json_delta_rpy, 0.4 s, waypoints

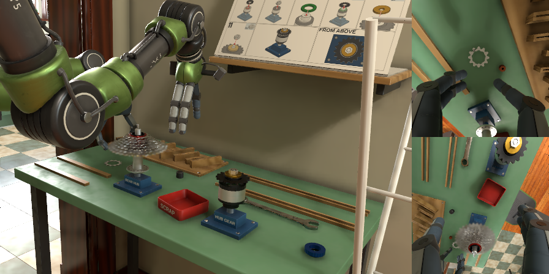R 584 12 200, 0 0 -100, -79 -61 0, 126, tips 0 -75 146, 12 74 147, -12 74 147. L 540 310 66, 0 -1 -100, 96 -30 1, 47, tips 0 32 145, 12 -32 146, -12 -32 146. Base. Camera 50 -757 435, 58 76 -28, 80 -60 5

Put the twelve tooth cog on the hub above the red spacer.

{"right": {"position": {"x": -0.2, "y": 0.0, "z": 0.0}, "rotation": {"roll": -0.1, "pitch": 0.1, "yaw": 0.0}, "index": {"index_x": 0.0, "index_y": -0.1, "index_z": 0.0}, "middle": {"middle_x": 0.0, "middle_y": -0.1, "middle_z": 0.0}}, "left": {"position": {"x": 2.3, "y": 28.5, "z": -24.5}, "rotation": {"roll": 0.2, "pitch": 0.4, "yaw": 2.1}, "thumb": {"thumb_x": 0.0, "thumb_y": 0.2, "thumb_z": 0.0}, "index": {"index_x": 0.0, "index_y": -0.2, "index_z": 0.0}, "middle": {"middle_x": 0.0, "middle_y": -0.2, "middle_z": 0.0}}, "base": {"forward": 0.1, "left": 0.1, "turn_left": 0.0}}
